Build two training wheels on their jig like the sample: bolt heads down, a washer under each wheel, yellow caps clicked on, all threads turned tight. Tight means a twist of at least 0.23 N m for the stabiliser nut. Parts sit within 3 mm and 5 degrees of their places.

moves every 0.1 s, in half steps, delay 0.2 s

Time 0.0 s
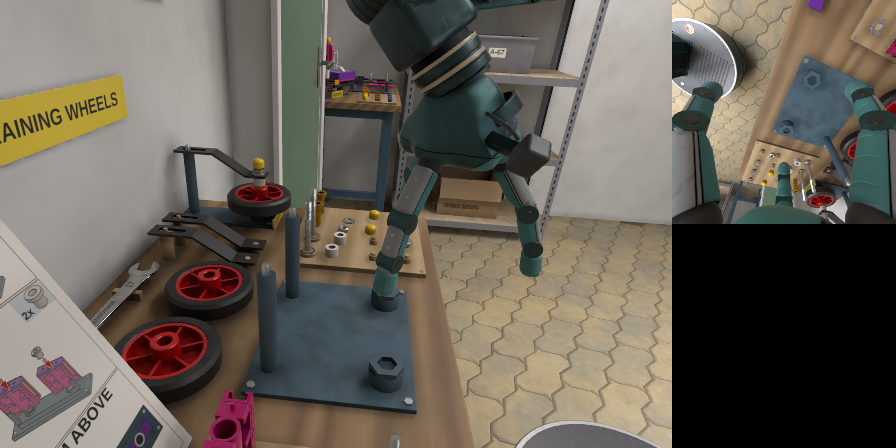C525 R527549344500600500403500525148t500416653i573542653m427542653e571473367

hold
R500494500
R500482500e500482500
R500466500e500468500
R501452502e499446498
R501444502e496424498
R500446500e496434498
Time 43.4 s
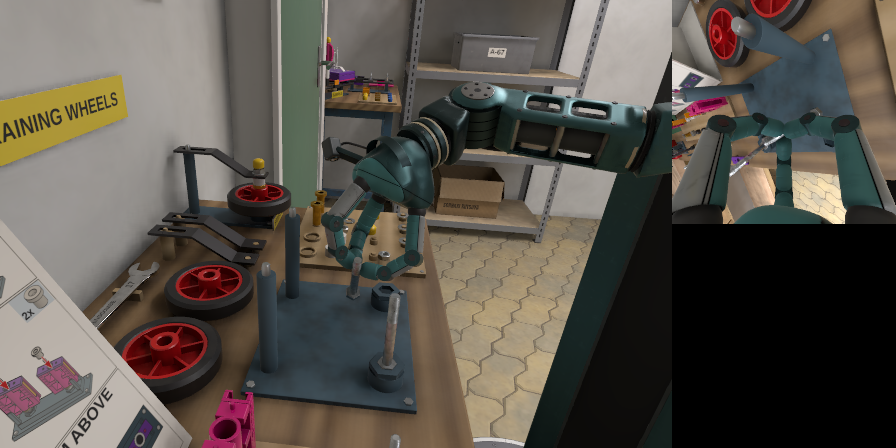C525 R508564359458583464576554537006t500491637i507504634m485508637e604518357

R510488505473512524500m506495495
R511488506474514525500m506495495
R514490507476514524500m506495495
R514490507474514522500m506495495
R512492508473514524500m506495495
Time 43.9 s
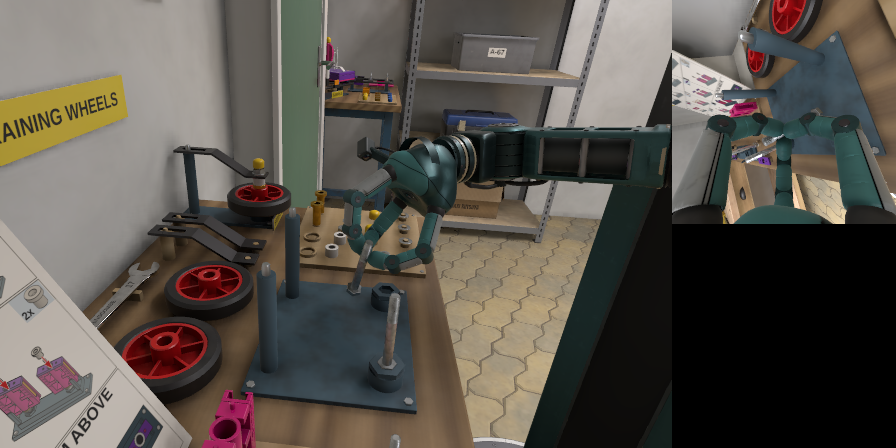C525 R510561360437562453564575513006t500491637i507504634m485508637e607516350

R511494509474512525500t500502499i498499499m506494495
R512494511476512524500m506494495
R513496512476514524500m506494495
R513498512474514522500m506494494
R512500511474512522500m506494494
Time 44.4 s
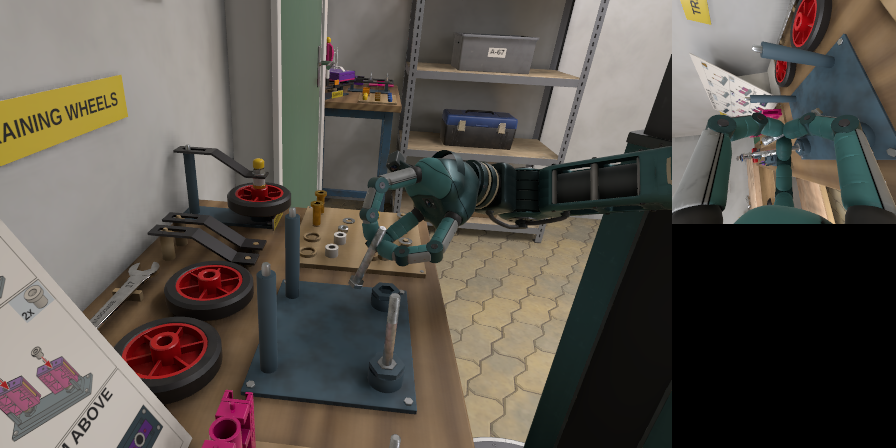C525 R513558362420535451547588487005t500491637i507504634m486508637e605516348

R512500511476512524500m506494495
R513502512476514524500t500503498m506495495
R513506512479512518500m506494495
R512508511483508514500m506494495
R507506508491504508500m506494495
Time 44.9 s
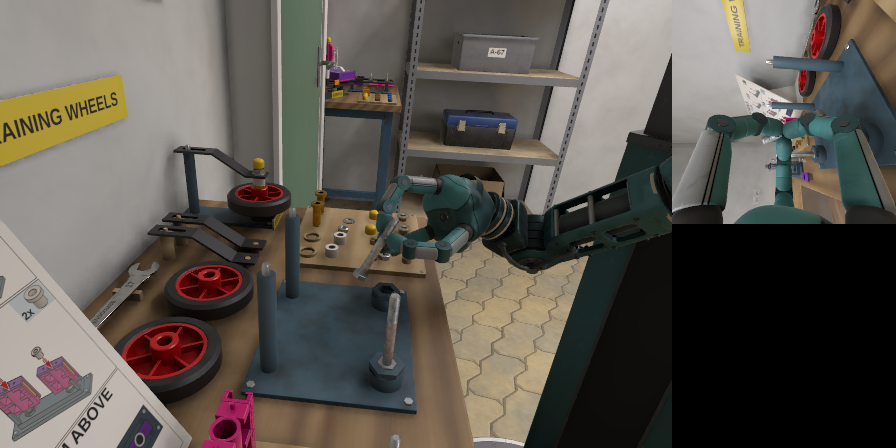C525 R516557365411509456527590465005t500491637i507504634m486508636e600518352

Rm506494495
Rm506494495
Rm506494495
Rm506494495
Rm505494495
R500500500500500497500m505494495
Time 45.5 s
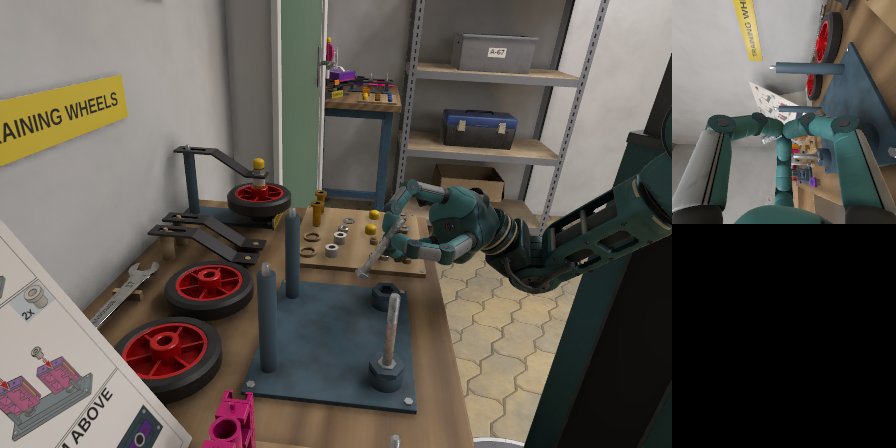C525 R518558367408497460517588455005t500491637i507504634m486508636e597518356

R502500499502502487500m505494495
R503500497503506476500m505494495
R504500499502508469500m505494495
R504498499501510467500m505494495
R503500500502510469500m505494495
R503500500504510468500m505494495
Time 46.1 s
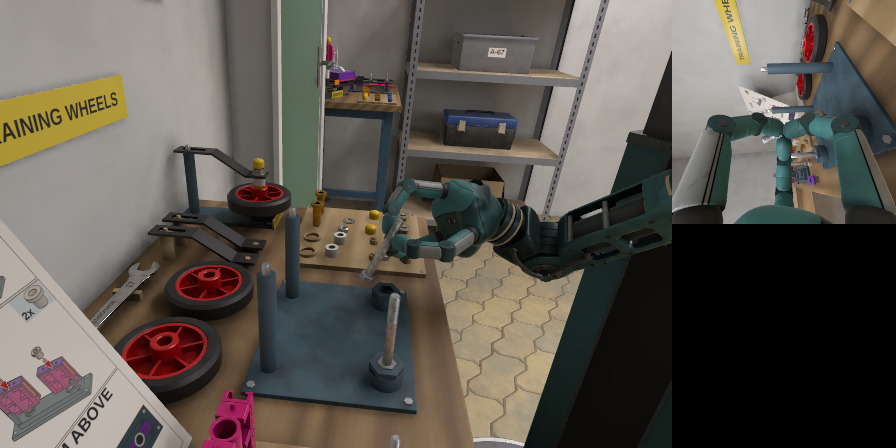C525 R518558367408511463529585455005t500491637i507504634m486508636e604516347

R501500502504510468500m505494495
R500500500502508469500m505494495
R500502500503508473500m505494495
R501504502503506479500m505494495
Rm505494495
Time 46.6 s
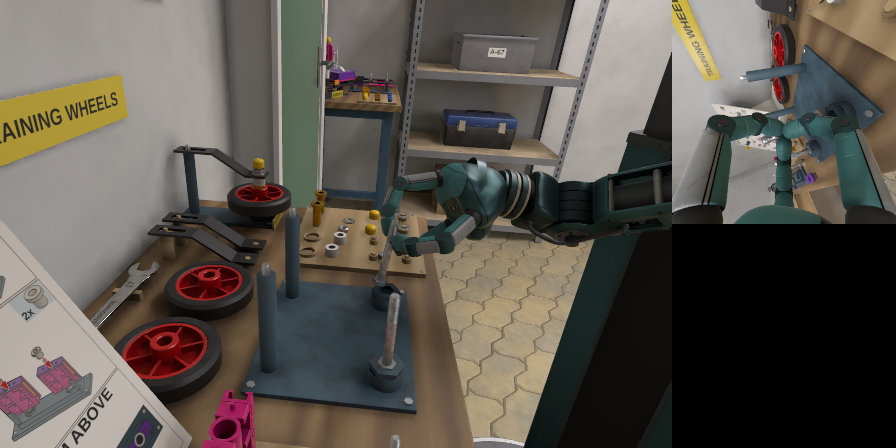C525 R518559367413539471548575454005t500491637i507504634m486508636e616511339

R500502500500502497500m505494496
Rm505494496
R500500500m505494496
Rm505494495
Rm505494495
